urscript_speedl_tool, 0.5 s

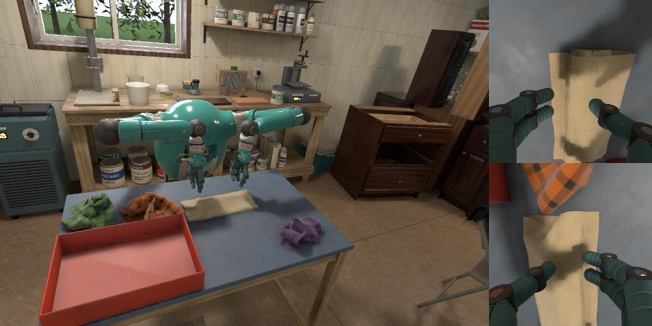R -124 604 923, 8 98 -20, -40 22 89, 33, tips 0 -26 146, 12 24 147, -12 24 147. L 41 609 1006, -9 98 -17, 41 -12 -90, 41, tips 0 31 146, 12 -27 146, -12 -28 146. Base. Camera 689, 5 46 89, 99 -11 0

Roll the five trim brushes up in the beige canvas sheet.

speedl(in_tool([-0.005, 0.016, 0.008, 0.06, 0.00, 0.00]), a=5) # right
rq_move(217) # right
set_thumb([0.000, 0.012, 0.000]) # right
set_index([0.000, -0.012, 0.000]) # right
set_middle([0.000, -0.010, 0.000]) # right
speedl(in_tool([-0.030, -0.012, 0.011, -0.16, 0.14, 0.02]), a=5) # left
rq_move(206) # left
set_thumb([0.000, -0.015, 0.000]) # left
set_index([0.000, 0.011, 0.000]) # left
set_middle([0.000, 0.015, 0.000]) # left
set_base([0.000, 0.000, 0.000])
